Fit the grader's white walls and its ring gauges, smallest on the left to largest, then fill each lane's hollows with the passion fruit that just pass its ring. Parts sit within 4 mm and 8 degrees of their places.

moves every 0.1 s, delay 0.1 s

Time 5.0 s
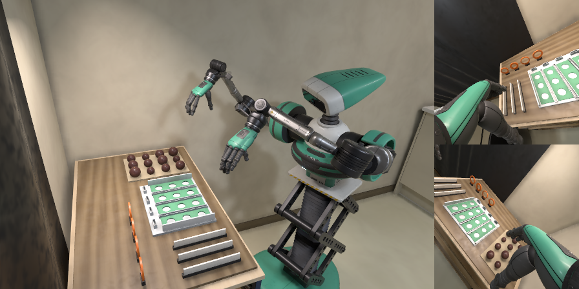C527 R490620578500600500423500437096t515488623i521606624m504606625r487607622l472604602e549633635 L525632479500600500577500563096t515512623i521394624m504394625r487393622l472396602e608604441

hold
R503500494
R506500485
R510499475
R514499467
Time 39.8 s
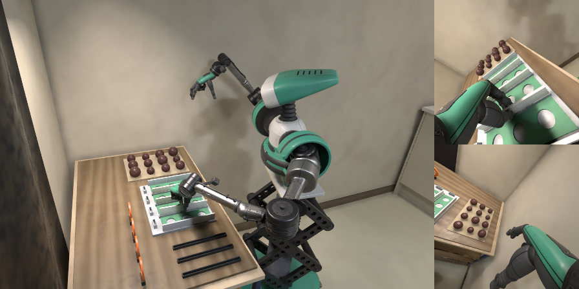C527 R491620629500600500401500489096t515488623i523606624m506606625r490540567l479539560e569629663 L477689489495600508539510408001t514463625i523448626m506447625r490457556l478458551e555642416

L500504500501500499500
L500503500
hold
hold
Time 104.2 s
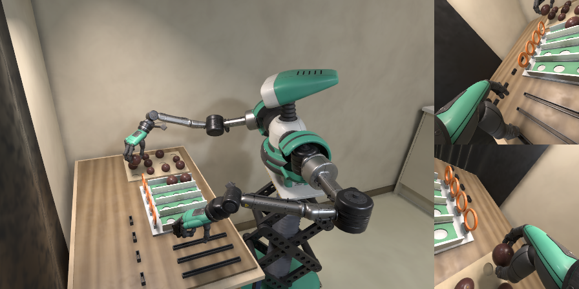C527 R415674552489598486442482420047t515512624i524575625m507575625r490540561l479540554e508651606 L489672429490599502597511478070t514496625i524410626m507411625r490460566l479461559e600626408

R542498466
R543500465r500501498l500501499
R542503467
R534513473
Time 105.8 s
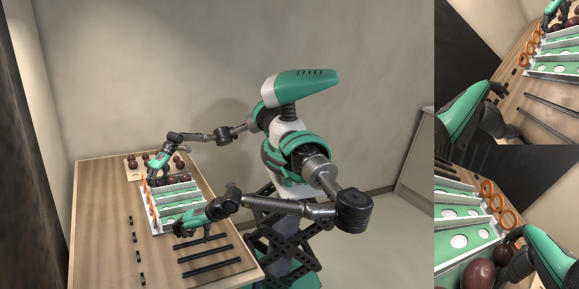C527 R444691528489598486443482420053t515509624i524577625m507577625r490541556l478541551e519669612 L489672429490599502597511478070t514496625i524410626m507411625r490460566l479461559e600626408

Ri500505500r500500507l500498505
Rt500502500
Rr500500504
Rt500502500r500500502l501500502
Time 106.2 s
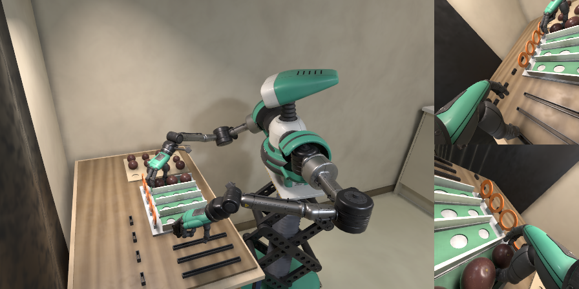C527 R443691528489598486443482420061t515508624i524583625m507583625r490540563l478539555e519669612 L489672429490599502597511478070t514496625i524410626m507411625r490460566l479461559e600626408

Rt500501500i500501500m500501500r500500502l501500502
R501492502t500498500i500503500m500504500r500500502
R502480504i500503500l500500502
R506472514501501499500l500500502
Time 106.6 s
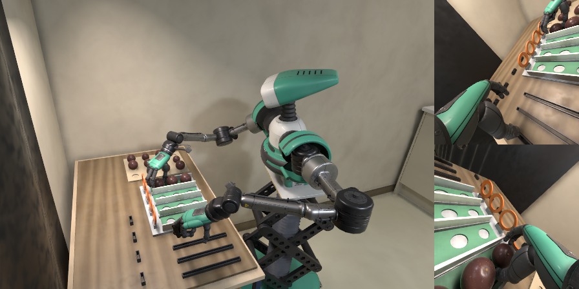C527 R444691528490598486443482420060t515508624i524584625m507584625r490540565l479539557e519669612 L489672429490599502597511478070t515496625i524410626m507411625r490460566l479461559e600626408

R511470528502502499500
R516477541502503499500
R519490548502504498500
R521499551502504497500
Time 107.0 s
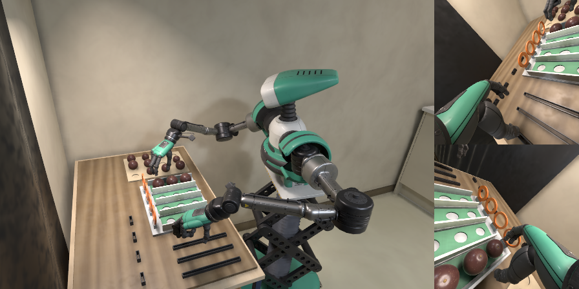C527 R448678539490599488441484421065t515507624i524586625m507587625r490540566l479539560e521666620 L489672429490599502597511478070t514496625i524410626m507411625r490460566l479461559e600626408

R521501551503504497500e526491542
R521501550503504497500
R520502550502504497500
R518504544502503498500
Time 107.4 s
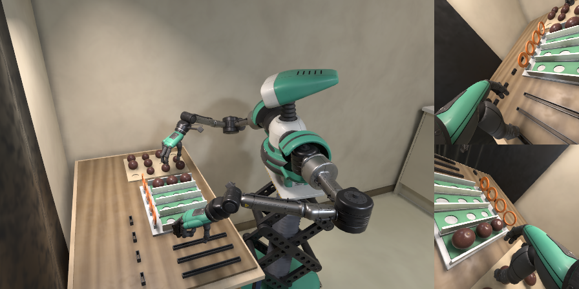C527 R457678561492599492435489425065t515507624i524586625m507587625r490540566l479539560e532662638 L489672429490599502597511478070t515496625i524410626m507411625r490460566l479461559e600626408

R514506534
R508505521
hold
hold
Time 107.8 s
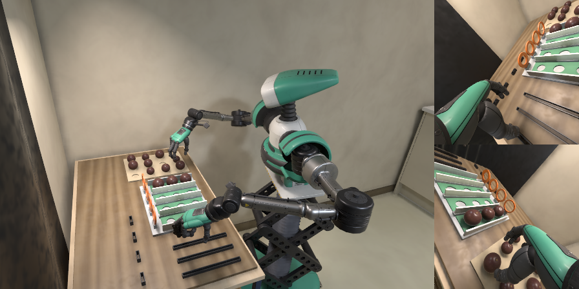C527 R464680575493600494433491426065t515507624i524586625m507587625r490540566l479539560e544657649 L489672429490599502597511478070t514496625i524410626m507411625r490460566l479461559e600626408

R500500500
hold
hold
hold
hold
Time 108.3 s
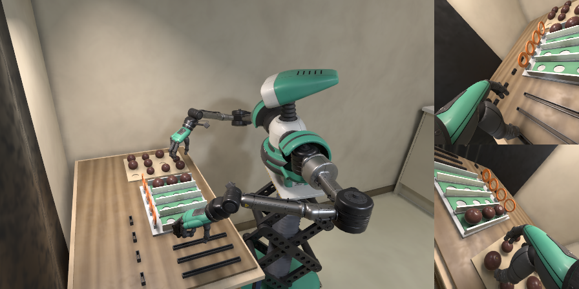C527 R464680576494600494433491426065t515507624i524586625m507587625r490540566l479539560e544657649 L489672429490599502597511478070t515496625i524410626m507411625r490460566l479461559e600626408

R500510500
R500520500t500503500i500497500m500497500
R500524501i500498500m500499500
R500523501t500508500i500496500m499497500r500500498l500500498
